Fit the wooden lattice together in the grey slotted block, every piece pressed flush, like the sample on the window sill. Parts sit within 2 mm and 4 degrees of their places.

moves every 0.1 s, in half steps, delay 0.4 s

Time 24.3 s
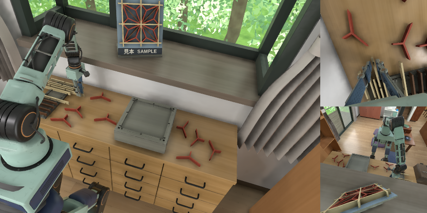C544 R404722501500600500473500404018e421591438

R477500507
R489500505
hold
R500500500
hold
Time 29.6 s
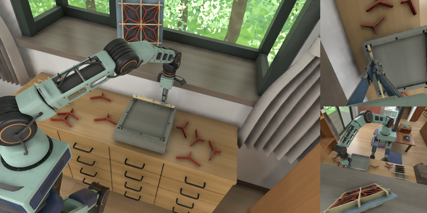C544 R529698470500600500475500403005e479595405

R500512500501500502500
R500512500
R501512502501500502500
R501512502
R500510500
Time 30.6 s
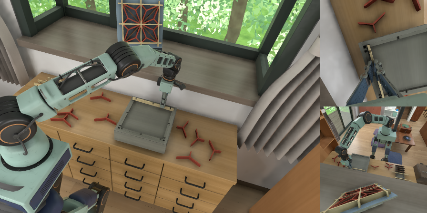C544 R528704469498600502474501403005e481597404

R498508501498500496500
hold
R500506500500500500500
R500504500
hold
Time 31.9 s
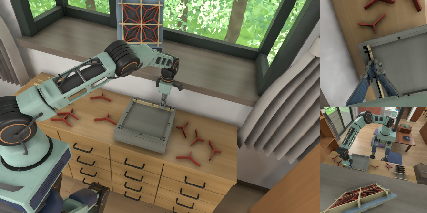C544 R528705469501600501474502404005e480596405

hold
hold
R498482490
R490466480
R465454482
R436458492
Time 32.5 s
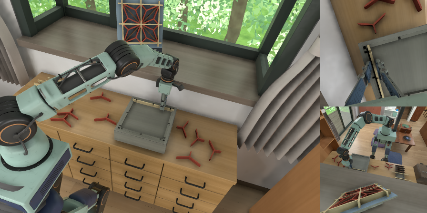C544 R528705469501600501474502404018e480596405

R415474509
R403494522
R398506531
R399506533501500502500
R397506533
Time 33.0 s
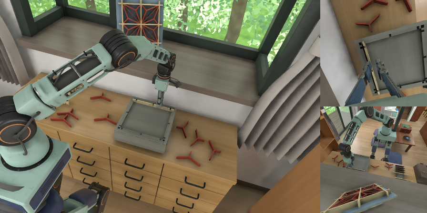C544 R519696466502600502474502404018e475580401

R399506533
R398506531
R396504532500500500500
R399504533502500499500
R401506532
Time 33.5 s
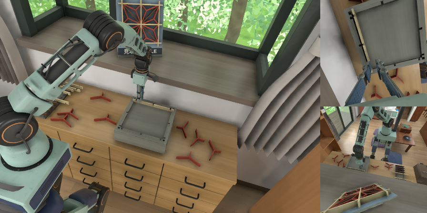C544 R493697473501600502474503404018e466574406

R401506532
R399506533
R399504533
R398504531503502501500
R396506532
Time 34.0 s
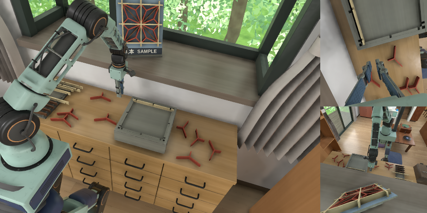C544 R462699482502600503474503404018e450570416

R399506533
R397506533
R401504532502500499500
R401504532
R401508534
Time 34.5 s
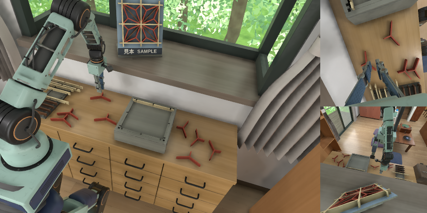C544 R437700489501600504473504404018e439570422

R407518538
R420530541
R453546543
R481556542503500501500
R498548533
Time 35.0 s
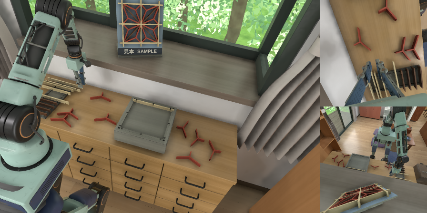C544 R409702498502600504473505404018e423574430

R505532522
R505514511
hold
hold
R502500499
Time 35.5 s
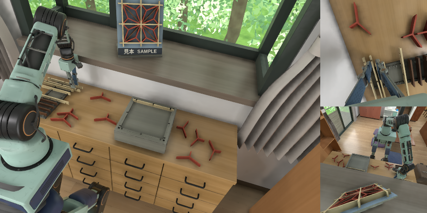C544 R397714509501600504473505404018e415591439

hold
hold
R501510502
R502522504
R502528504
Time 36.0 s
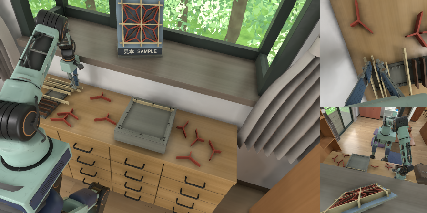C544 R397715510501600505473505404018e415591439

R503526501
R501518502
R501510502
hold
hold
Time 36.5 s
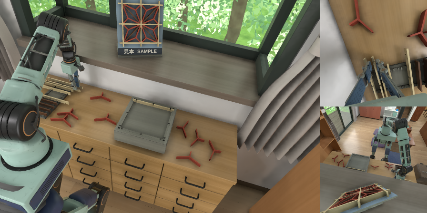C544 R398719510501600505473505404018e415594440

R499500498500500500482
hold
hold
hold
hold
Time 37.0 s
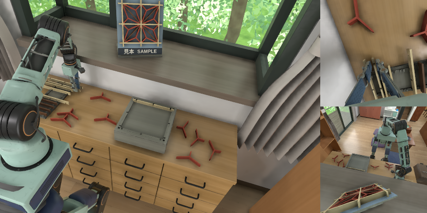C544 R398722511501600505473505404018e415596441

hold
hold
hold
R512500497
R524500495
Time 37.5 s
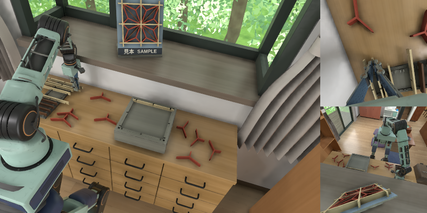C544 R398722510501600505473505404005e415596441

R529500492
R529500492
R530500490
R529500490
R519500494
R510500498500500500512
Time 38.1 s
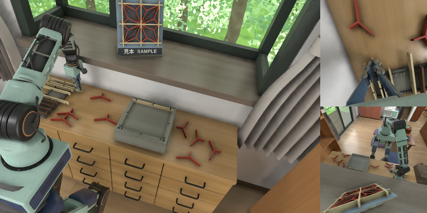C544 R403722509501600505473506404005e418594440

R504500498
hold
hold
R498500501
R486500503
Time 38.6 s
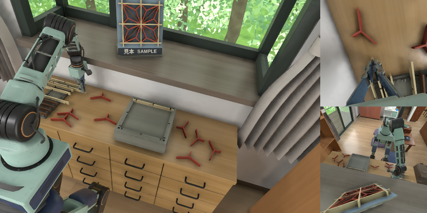C544 R408722508501600505473505404010e421593439

R471500510
R463500511
R463500511
R470500510
R477500507
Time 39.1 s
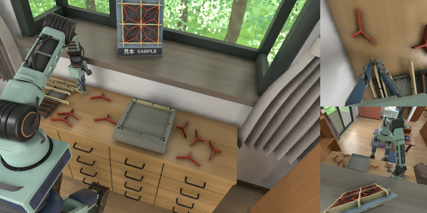C544 R407722508501600505472505404018e421593439

R488500503
hold
hold
hold
R500500500500500500482
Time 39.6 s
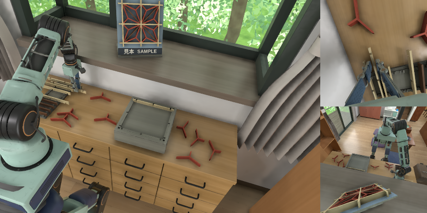C544 R398722510501600505473505404018e415596441

hold
hold
hold
hold
hold
hold
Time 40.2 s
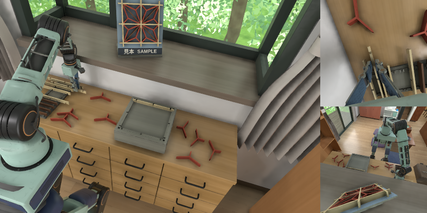C544 R398722510501600505472505404005e415596441

hold
R500478500
R501454497
R507426491
R521414483
R548422470
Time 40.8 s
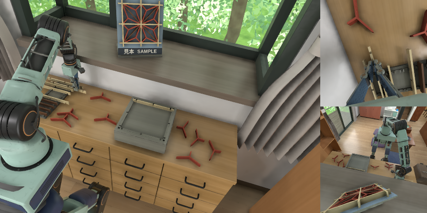C544 R398721510501600505473505404005e415595440

R571444458
R588466451496498502500
R595482446
R597492445
R594492449
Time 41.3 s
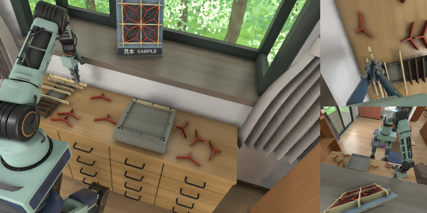C544 R403704507502600506473506404005e419580434

R595492448
R597492447498500501500
R597492447496500502500
R595492448
R594492449
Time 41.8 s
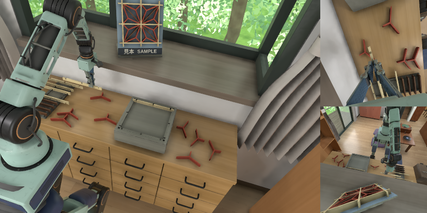C544 R431698492501600505473505404005e437568421

R597492447
R595492448
R594492449498500501500
R595492448
R597492447497500499500
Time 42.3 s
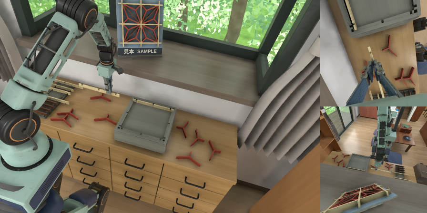C544 R458695478500600504473504404005e451564410

R597490447
R595490448
R595492446498500501500
R595492448
R597492447
